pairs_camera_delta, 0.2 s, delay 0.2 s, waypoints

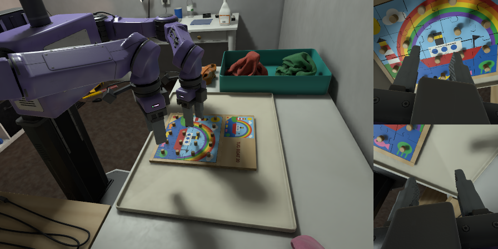R -80 21 625, 10 81 58, 44 49 -75, 55. L 25 -20 777, 10 81 58, -61 51 -61, 45. Base. Camera 534, -10 -81 -58

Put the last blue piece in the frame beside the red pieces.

R: position x=+11 y=-27 z=-2 rotation rx=-2.2 ry=-20.0 rz=-14.4 grip=+25 | L: position x=-1 y=-125 z=+42 rotation rx=+4.1 ry=+31.9 rz=+23.6 grip=+33 | base forward=+0 left=+0 turn_left=+0.1
